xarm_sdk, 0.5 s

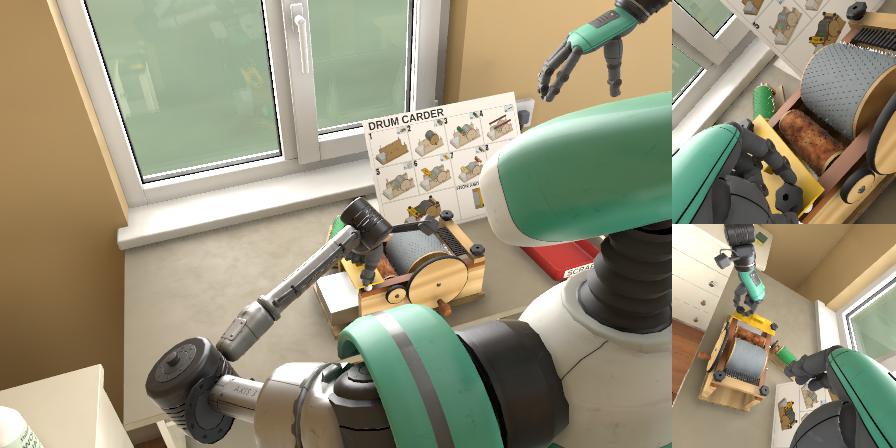R 477 -335 1280, -1 1 -100, 28 96 1, 96, tips 15 -12 123, 21 106 124, 4 106 125, -13 107 122, -28 104 102. L 473 71 995, 0 1 -100, -97 26 0, 10, tips 8 -30 125, 22 -65 125, 7 -45 70, -10 -40 64, -21 -39 58. Base. Camera -216 330 1655, 77 -23 -59, -32 -95 -5
right.set_servo_cartesian([477.2, -335.2, 1280.4, 179.5, -0.5, 163.7])
right.set_gripper_position(850)
right.move_thumb(14.9, -12.1, 123.1)
right.move_index(21.1, 105.7, 124.2)
right.move_middle(4.0, 106.3, 125.3)
right.move_ring(-12.5, 106.7, 121.6)
right.move_little(-28.2, 104.4, 102.2)
left.set_servo_cartesian([473.2, 70.5, 994.8, -180.0, 0.6, -105.0])
left.set_gripper_position(87)
left.move_thumb(7.7, -29.7, 124.7)
left.move_index(21.6, -64.6, 125.1)
left.move_middle(6.6, -44.5, 70.4)
left.move_ring(-10.0, -40.5, 64.2)
left.move_little(-21.2, -39.3, 58.1)
base.move(0.0, 0.0, 0.0)

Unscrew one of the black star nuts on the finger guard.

right.set_servo_cartesian([477.3, -335.2, 1280.4, 179.5, -0.5, 163.7])
right.move_thumb(14.9, -12.0, 123.1)
left.set_servo_cartesian([473.3, 70.4, 995.2, -180.0, 0.6, -105.0])
left.set_gripper_position(138)
left.move_thumb(17.2, -24.8, 123.9)
left.move_index(14.2, -70.2, 125.0)
left.move_middle(6.6, -44.5, 71.2)
left.move_ring(-10.1, -40.5, 63.8)
left.move_little(-20.8, -39.4, 58.1)
